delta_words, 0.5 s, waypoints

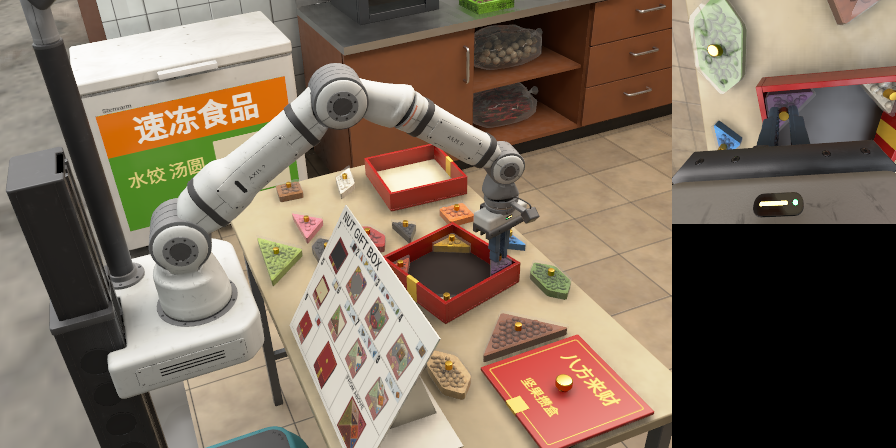R 270 906 1219, 0 100 0, -82 0 -57, 12. Base. Camera 983, -5 55 84, 100 9 0

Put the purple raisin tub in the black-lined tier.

R right 3 down 25 near 1 tipaway 0 close 12 B500500500
